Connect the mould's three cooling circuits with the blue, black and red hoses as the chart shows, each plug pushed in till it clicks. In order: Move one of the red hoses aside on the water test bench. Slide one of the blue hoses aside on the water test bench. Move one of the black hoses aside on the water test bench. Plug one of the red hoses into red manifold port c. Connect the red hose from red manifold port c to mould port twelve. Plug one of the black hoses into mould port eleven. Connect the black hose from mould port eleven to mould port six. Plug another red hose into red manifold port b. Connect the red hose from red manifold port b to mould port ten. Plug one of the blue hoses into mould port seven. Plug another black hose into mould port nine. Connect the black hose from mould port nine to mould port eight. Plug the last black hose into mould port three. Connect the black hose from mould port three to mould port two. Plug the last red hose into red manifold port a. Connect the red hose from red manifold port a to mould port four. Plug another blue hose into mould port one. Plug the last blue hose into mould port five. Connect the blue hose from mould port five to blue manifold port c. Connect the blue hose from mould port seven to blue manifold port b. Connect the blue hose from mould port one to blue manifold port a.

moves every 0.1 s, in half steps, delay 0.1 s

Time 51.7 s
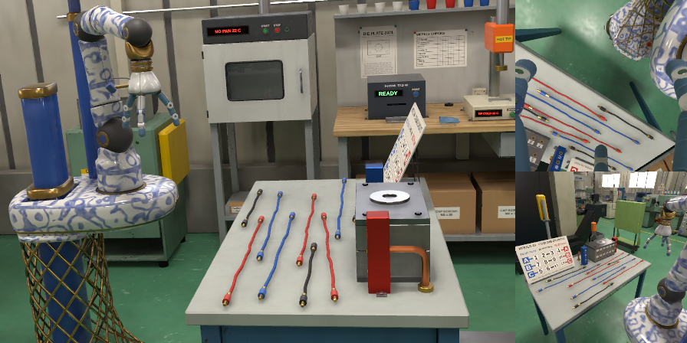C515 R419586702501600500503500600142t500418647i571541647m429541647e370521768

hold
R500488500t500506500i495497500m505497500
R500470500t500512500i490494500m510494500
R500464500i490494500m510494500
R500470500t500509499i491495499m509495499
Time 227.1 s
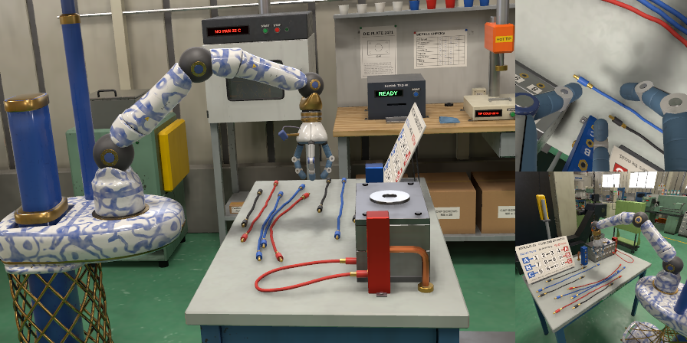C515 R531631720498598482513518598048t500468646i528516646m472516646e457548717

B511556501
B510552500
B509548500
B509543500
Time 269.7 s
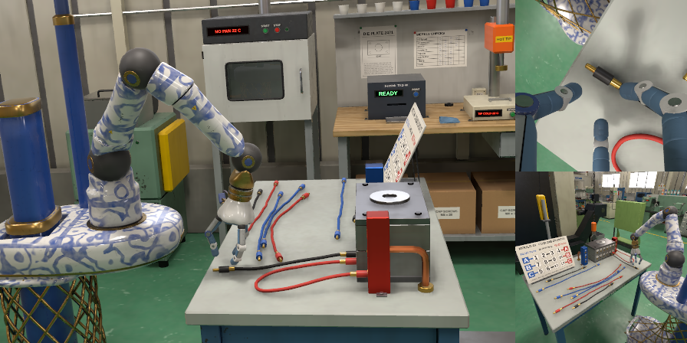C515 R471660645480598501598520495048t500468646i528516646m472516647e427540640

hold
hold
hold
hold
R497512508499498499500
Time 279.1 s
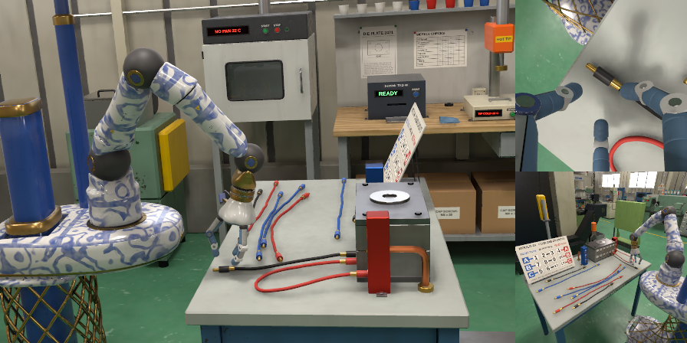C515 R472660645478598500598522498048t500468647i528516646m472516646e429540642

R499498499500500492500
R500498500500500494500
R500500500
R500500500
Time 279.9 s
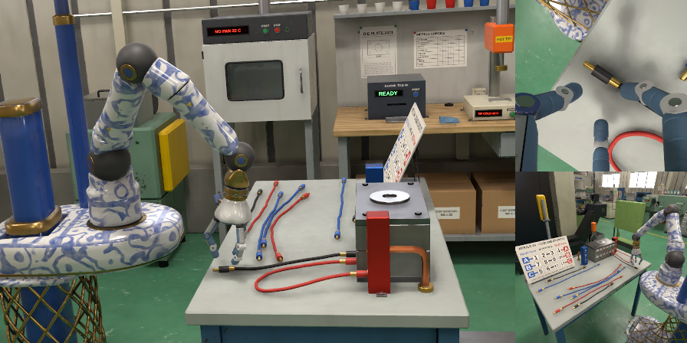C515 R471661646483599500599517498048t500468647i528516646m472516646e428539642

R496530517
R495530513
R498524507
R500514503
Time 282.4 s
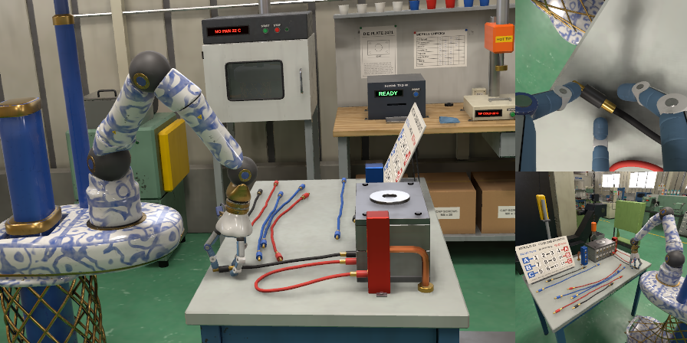C515 R470670649479598501598521498040t500466646i522512646m478512646e435544641

R500504500501500510500t500499500i490495500m510495500
R500504500501500510500i491495500m510495500
R500502500500500508500t500504500i498499499m502499499
R500502500500500508500t500509499i495498497m505498497
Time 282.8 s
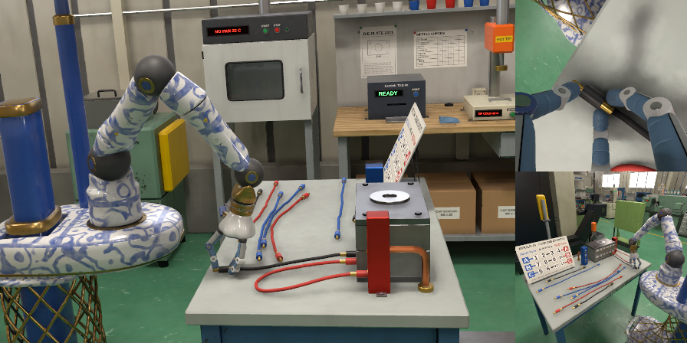C515 R471670649473596501596527498025t500466646i513507646m487507646e437547640

R500502500500500508500t500511498i493497495m506497495
R500500500500500508500m507496496
R503500500500500511500t500508498i492495496m508496496
R504500499501500516500
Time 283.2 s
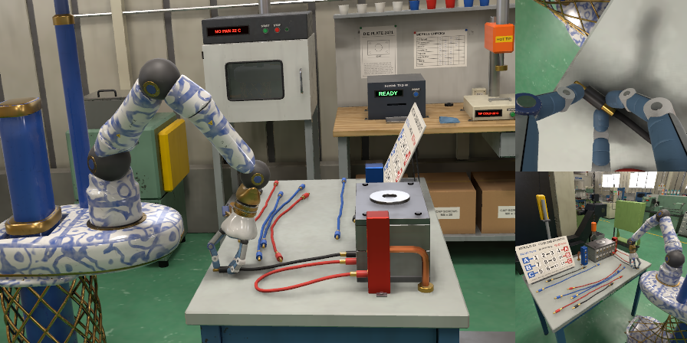C515 R470670649466594501594534498022t500471646i512507645m488507645e440549640

R504498499501500521500
R506496500500500527500
R506498500499500531500t500504498m507497497
R506498500500500533500t500502499m507498497
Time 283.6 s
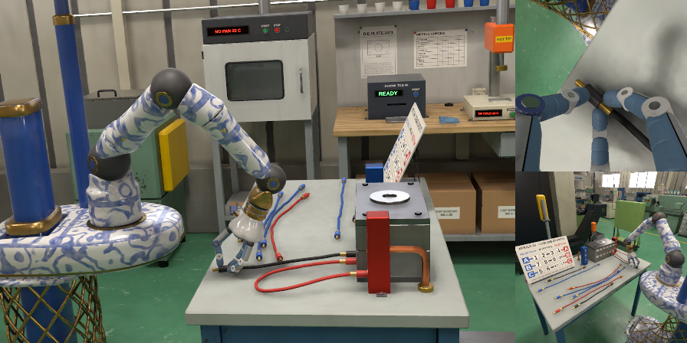C515 R471670649448586501586552498016t500477644i512504645m489505644e448557640

R506500500501500534500
R506502500501500534500
R506502500500498535500
R506500500499500534500e541566509
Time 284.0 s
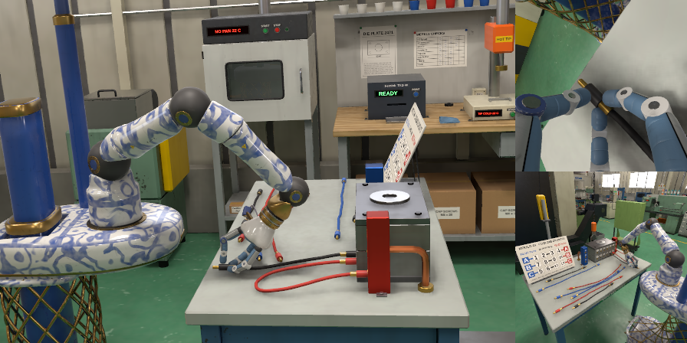C515 R472669649428570502570572499014t500479644i512504644m489504644e458570642

R504500502499500531500i493499497
R501500501501500521500m506499497
R500500500
hold
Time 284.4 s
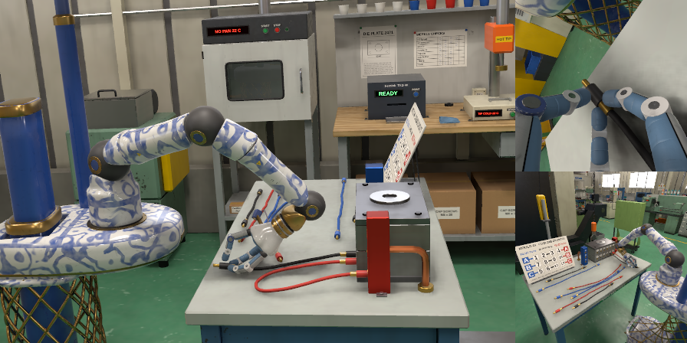C515 R472669649418558503558582498014t500479644i512504644m489504644e463578643

hold
hold
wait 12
Ri494499497
Rt500497501i500503499m499503499
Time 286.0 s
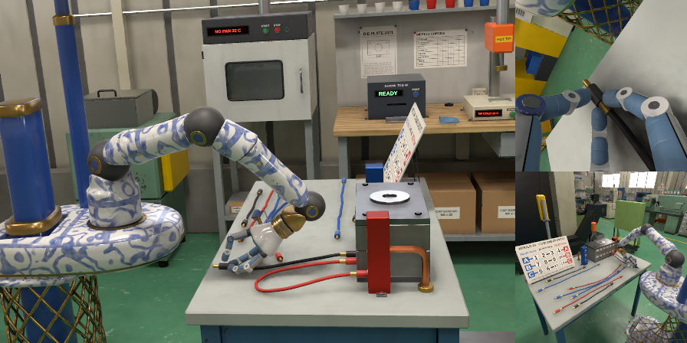C515 R472669649418558502558582498014t500479644i512504644m489504644e463578643

Rt500492503i510509502m489509502
Rt500490503i515512503m484512503
Ri515510503
Ri510506501
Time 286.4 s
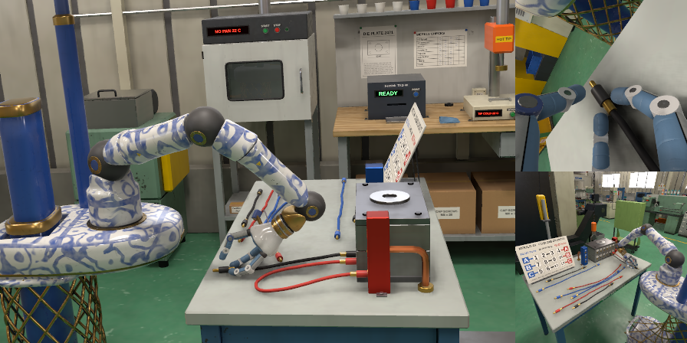C515 R472669649418558502558582498040t500470647i523514647m476514646e463578643

hold
Rm497502500
Ri503502500
Ri503503500m497503500
hold
Ri502503501
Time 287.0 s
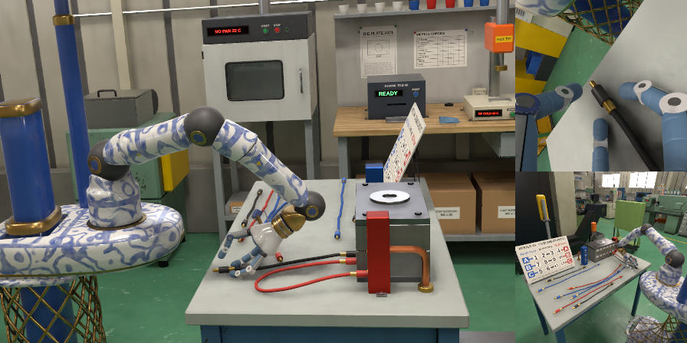C515 R472669649418558502558582498047t500468647i528515646m472515646e463578643

R500494500m498503501
R500476500
R499464499500500494500m500501501
R497470497499500484500i499499500m501499500
R497480497498500474500
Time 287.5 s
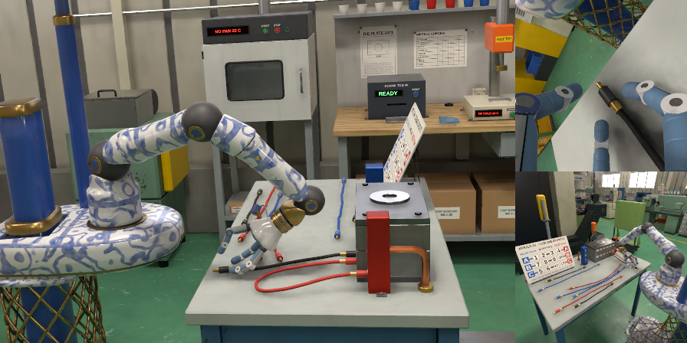C515 R472664649420561502561580498050t500468647i529517647m471518647e459571643

R499488496500500467500
R497492494500500465500
R496494493500500465500
R497492494500500465500
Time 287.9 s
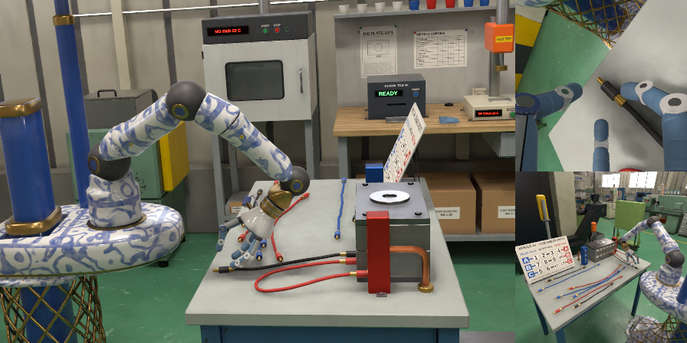C515 R472662648437578501578563498048t500468647i528516647m472516647e449557642

R496492496500500465500e444446495
R496494496499500466500
R496494493499502466500
R496494496501502466500
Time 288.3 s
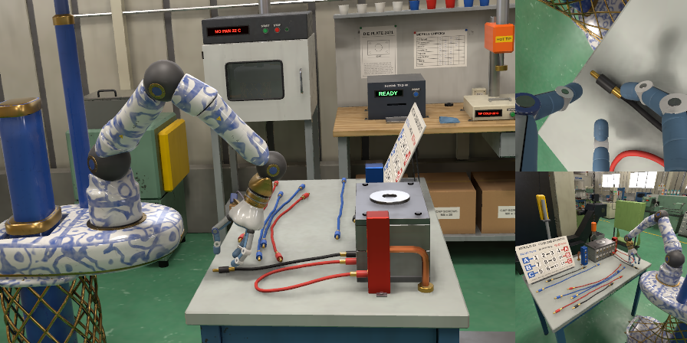C515 R472661646460592500592540498048t500468647i528516647m472516647e437546642

R496496496501500472500
R497496497500500476500
R500498497501500483500
R497498497500500489500
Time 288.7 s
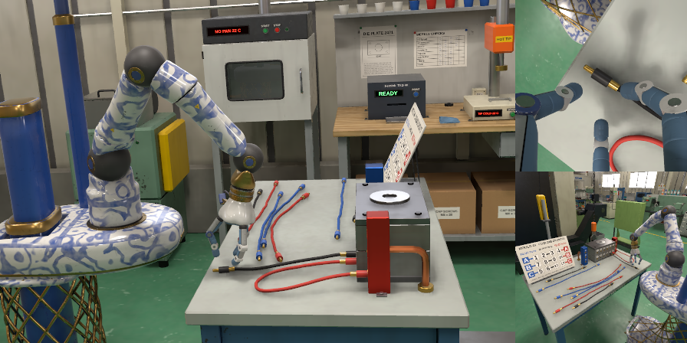C515 R472660646479598500598521497048t500468647i528516647m472516647e429539644

hold
hold
hold
R498510507500498500500
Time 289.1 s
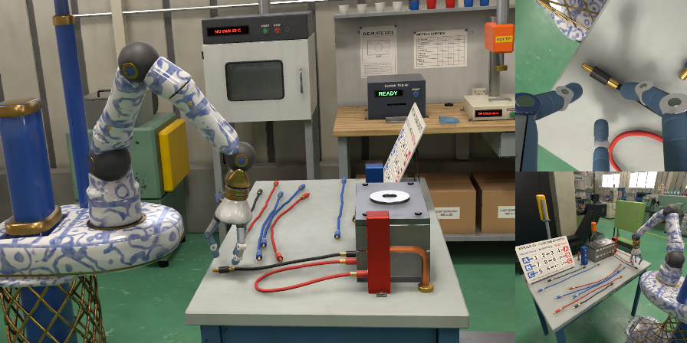C515 R472660645482598500598518497048t500468647i528516647m472516647e428538644

R494522514
R494530514500498500500
R497530511
R498524507
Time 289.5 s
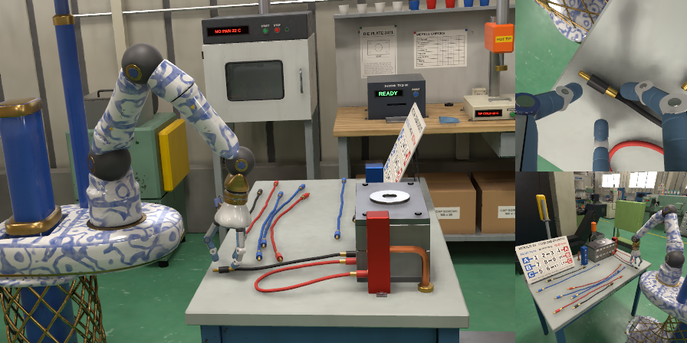C515 R471665648482598500598518499048t500468647i528516647m472516647e431541643

R500516503
hold
R500502500
hold
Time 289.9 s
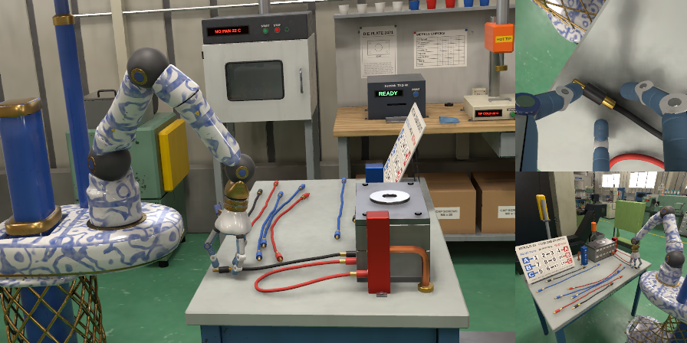C515 R471668648482598500598518499048t500468647i528516647m472516647e433542643

hold
hold
R499504499
R497510500
R499510501
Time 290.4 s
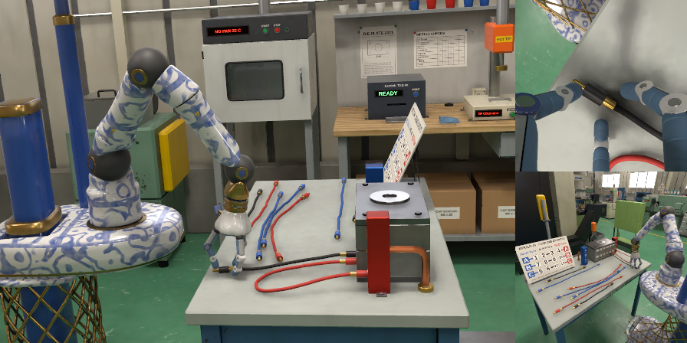C515 R470670648483598500598517499049t500468647i528516647m472516647e433542643

R500506500
hold
hold
R500506500
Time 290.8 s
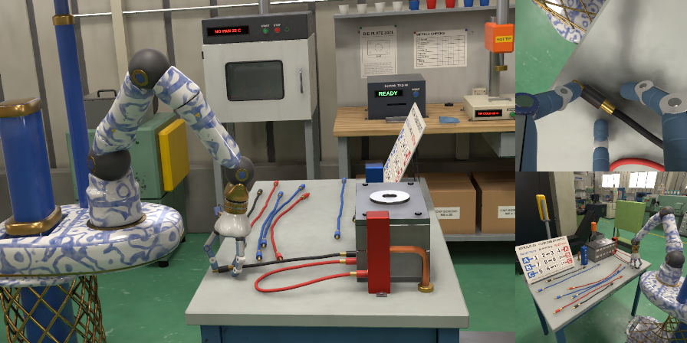C515 R470670648482598500598518499049t500467647i528516647m472516647e434543643

Rm501500500
Rt500502499
R500504500
Ri499500500
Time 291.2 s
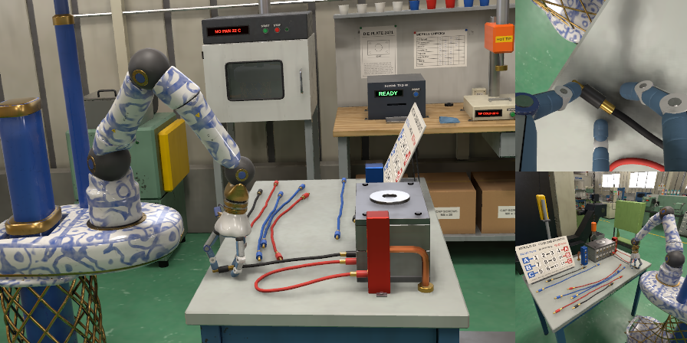C515 R470670648483598500598517499049t500467646i528516647m472516647e434543643

Rt500502500
hold
Rt500503500
hold
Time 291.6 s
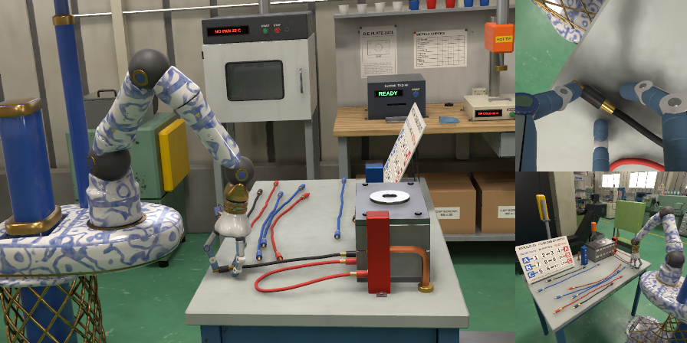C515 R470670649483598500598517499048t500467647i528516646m472516647e434543643

hold
R501504499500498503500t500501500i495498500m505497500
R501504499501498507500t500499500i491495500m510495500
R501504499501500507500i490494500m510494500
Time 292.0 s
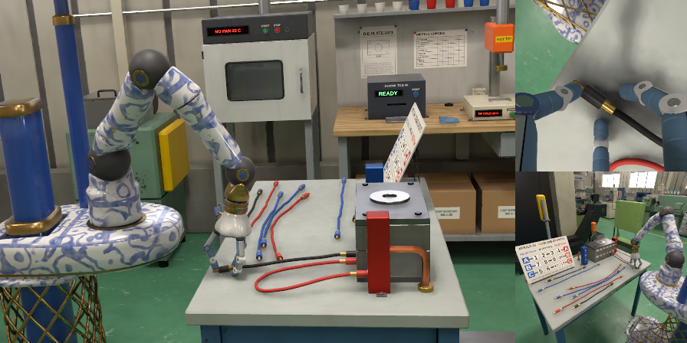C515 R470670648480598500598520500043t500467647i524514646m476514646e434543642

R500504500500500508500i490494500m510494500
R500502500500500508500t500501500i490494500m510494500
R500502500500500508500t500502500i497499500m503499500
R501502499500500508500t500507499i496498498m504498498
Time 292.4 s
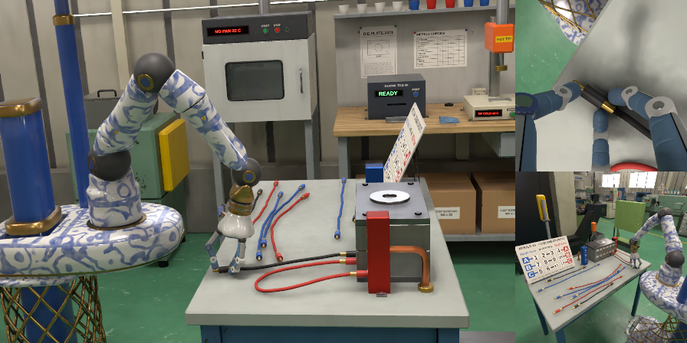C515 R470670648474597500597526500026t500467647i514507646m487507646e437545642

R501502501500500508500t500511497i493496495m507497495
R501500501500500508500t500512497i491495495m509495495
R503500500500500508500t500510497
R504500499500500511500
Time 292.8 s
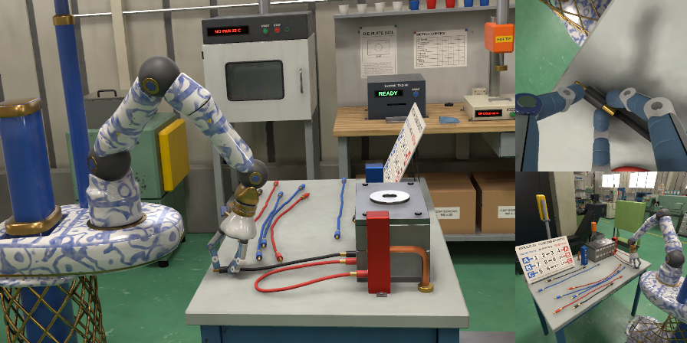C515 R470670648468595500595532500022t500471646i513508645m488507645e440548641

R504498499501500516500m506496497
R504496499501500521500
R506496500500500527500
R506498500500500530500
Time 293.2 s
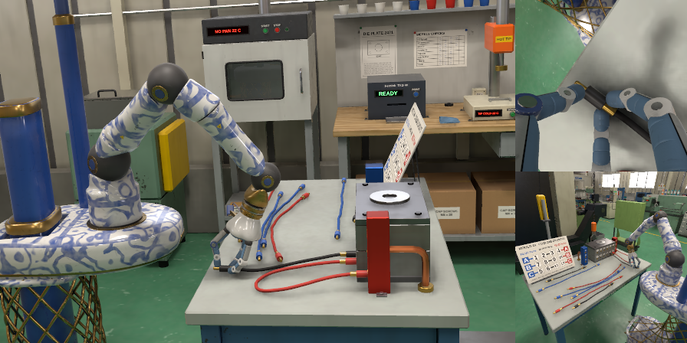C515 R471670648454589501589546500018t500475645i512506645m488506645e446554641

R506500500500500533500m507497497
R506500500499500534500
R506500500499500534500
R506500500500500533500
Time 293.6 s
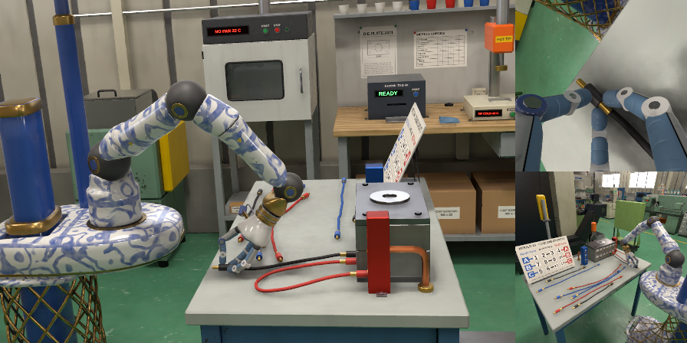C515 R472669648433574501574567500014t500480644i512504644m489504644e456565642

R506502500501500534500
R506502500500498533500e538568509
R503500500498498521500
hold
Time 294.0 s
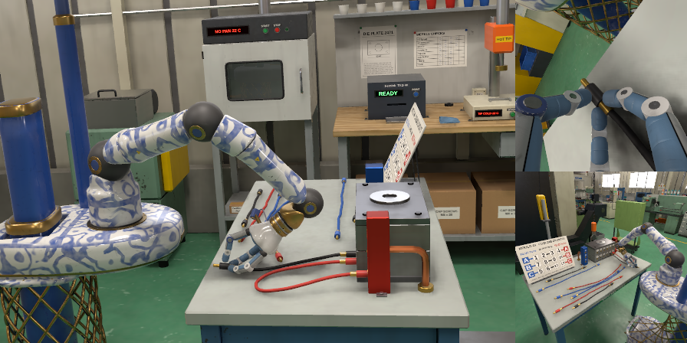C515 R472669648419558501558581500014t500480644i512504644m489504644e463577644

hold
hold
hold
hold
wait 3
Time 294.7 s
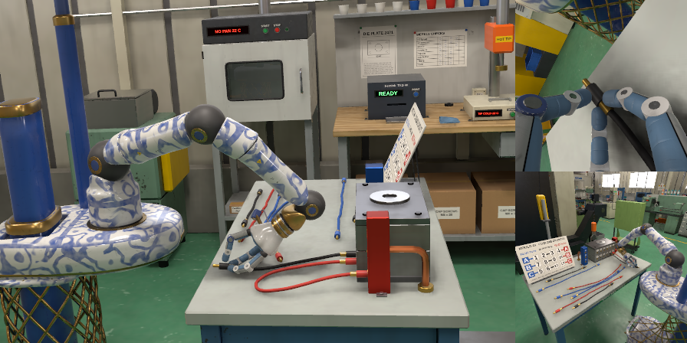C515 R472669648419558501558581500014t500480644i512504644m489504644e463577644

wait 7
Rt500499501i495500498m504500498
Rt500495501i504505500m496505500
Rt500490503i513510502m487510502
Rt500490502i515511502m484511502
Ri513508502
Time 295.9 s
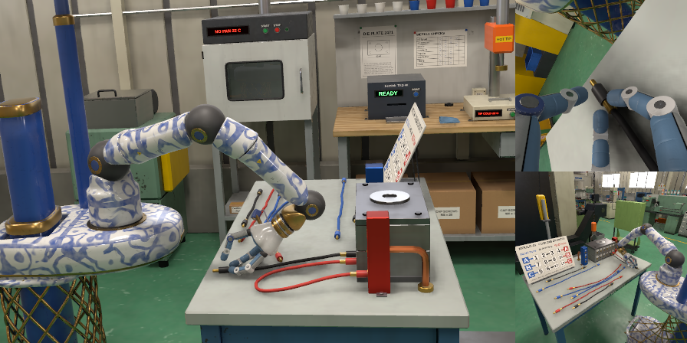C515 R472669648419558501558581500034t500471646i521512646m480511646e463577644

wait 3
Rm499501500
Ri501501500m499502500
hold
Ri502502501m499502501
R500488500
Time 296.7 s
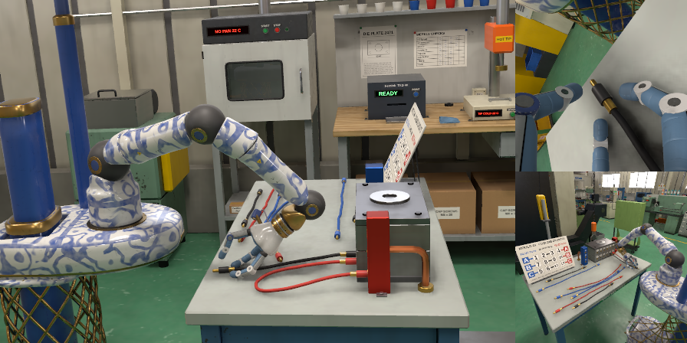C515 R472669648419558501558581500047t500469646i527515646m472515646e463577644

R500470500
R499464499500500492500i500501500
R497472497501500480500i499499500m501499500
R497482494501500472500
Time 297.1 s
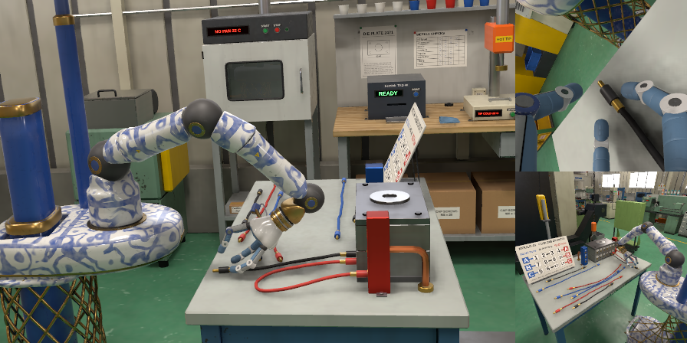C515 R472663648422562500562578500049t500468646i528517647m472517647e459569644

R497490494500500467500
R497494494499502466500
R496494496500502465500
R495492494500500465500
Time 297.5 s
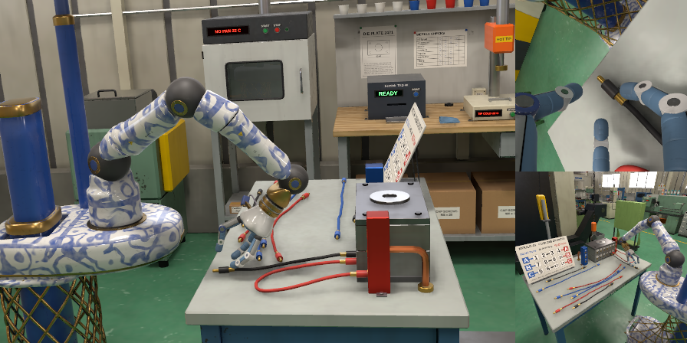C515 R472662647439579500579561499047t500468646i528516647m472516647e449556643

R495494494500500465500
R496494496501500466500e442452496
R496494496501500466500
R495494494500500467500
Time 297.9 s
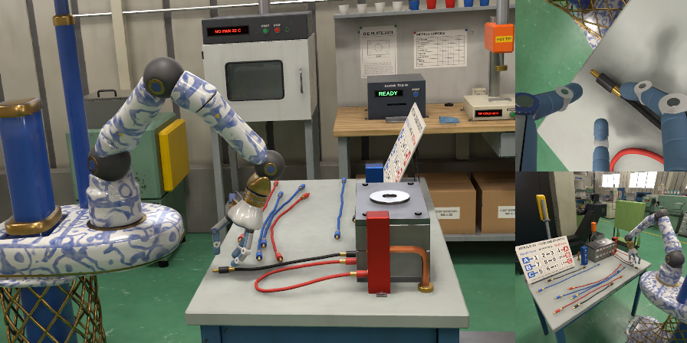C515 R472661646461592500592539500047t500468646i528516647m472516647e437544643

R496496496501500472500
R499496496501500477500
R499498496501502486500
R499498499500502492500
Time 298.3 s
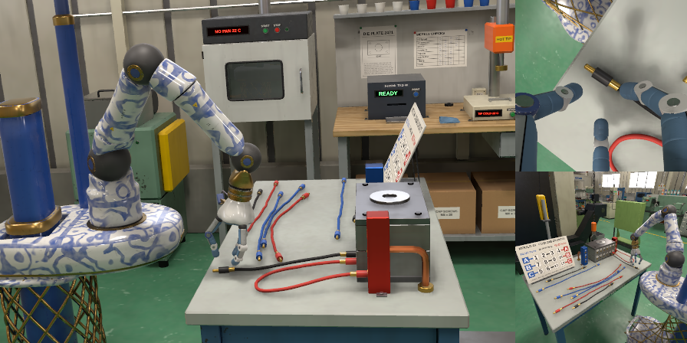C515 R471660645480598500598520500047t500468646i528516647m472516647e429539645

hold
hold
hold
hold
R497512508500498500500
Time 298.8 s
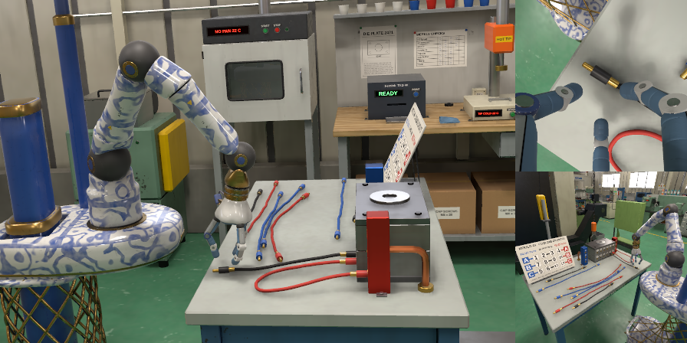C515 R472660645483598500598517499047t500468646i528516647m472516647e428538645

R495522515
R495530515
R495532513
R497524508
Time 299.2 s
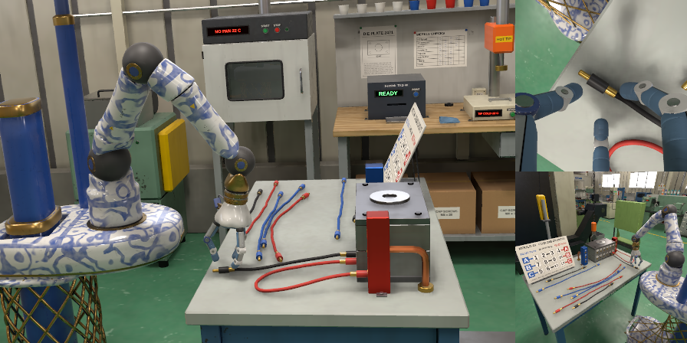C515 R471665647482598500598518500047t500468646i528516647m472516647e432540644

R498516504
R500508500
R500502500500498500500
hold
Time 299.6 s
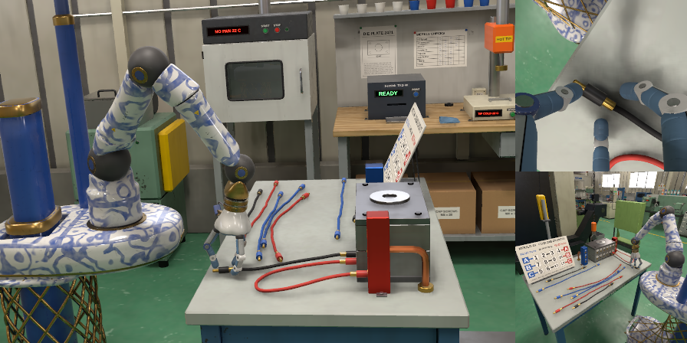C515 R470669648482598500598518500047t500468646i528516647m472516647e433541644

R500498500
R501500499
R500506500
R500510500
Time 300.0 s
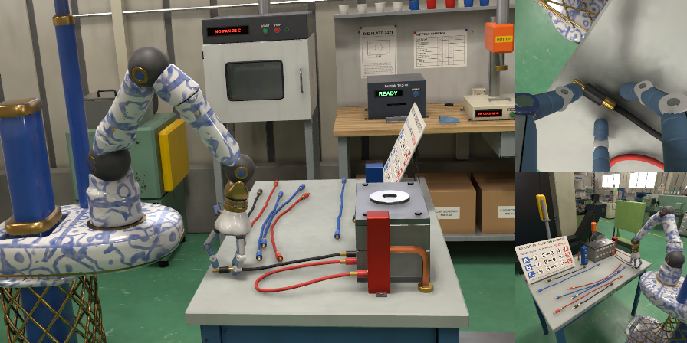C515 R470669648482598500598518501047t500468646i528516647m472516647e433542644

R500508500
R500508500
hold
hold
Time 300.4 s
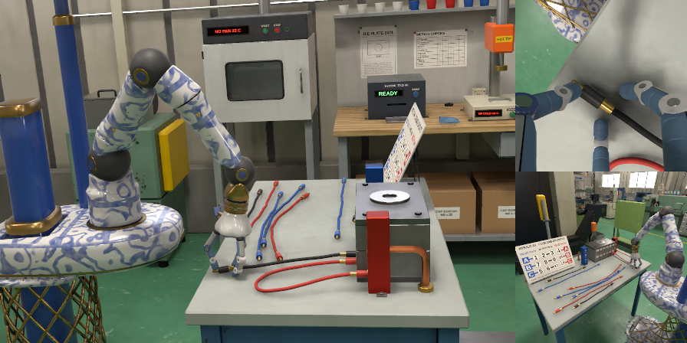C515 R470670648482598500598518501048t500467646i528515647m472516647e434542644

Ri500501500
Rm500501500
hold
Rt500502501
Ri500501500m500501500
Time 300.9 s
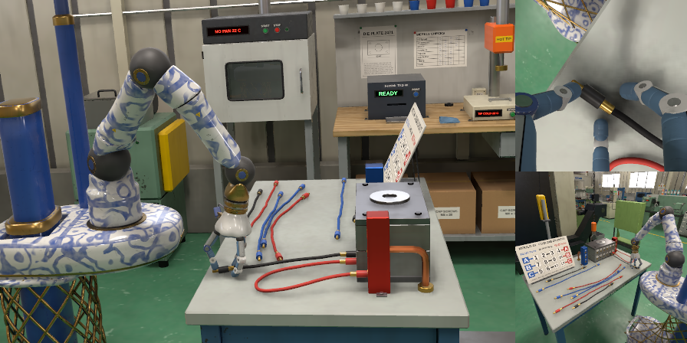C515 R470670648482598500598518501048t500467647i528516647m472516647e434542644

hold
Rt500503500
Rt500503499
Rt500503499
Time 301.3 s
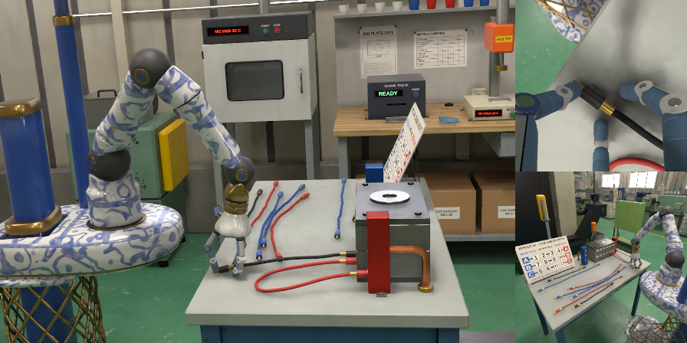C515 R470670648482598500598518501048t500467647i528516646m472516646e434542644

hold
Rt500503499
Ri498500500m502499500
R500506500500500503500t500502499i493496500m507496500
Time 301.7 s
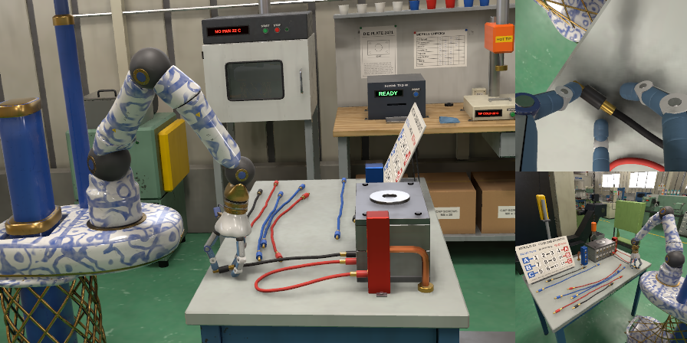C515 R470670648482598500598518501048t500468647i528516646m472516646e434542644

Rt500501500i490495500m510494500
R500504500501502504500i490495500m510494500
R500504500500502506500t500501500i490495500m510495500
R501504499500500506500i490494500m510495500
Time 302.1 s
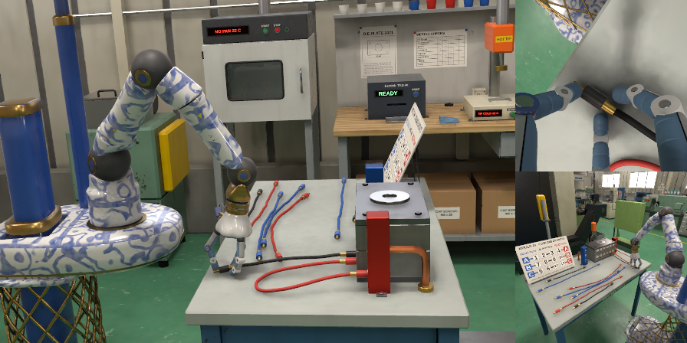C515 R470670648479598500598521500032t500468647i517510646m483510646e435543643

R501502499500500506500t500502500i500500499m501500500
R500502500500500506500t500506498i498499498m502499498
R500502500500500506500t500510497i496498496m504497496
R503502500t500510497i493496496m506497496
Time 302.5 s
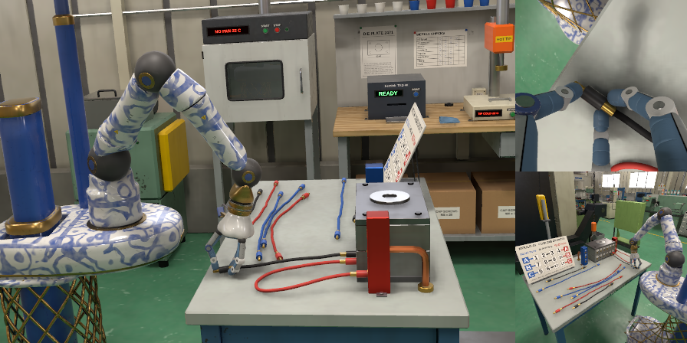C515 R470670648475597500597525500025t500470646i514508645m487507645e437545643

R503502500500500506500t500510498i493496497m506496497
R503500500500500511500m505497497
R506498500501500516500
R506498500501500521500t500508497
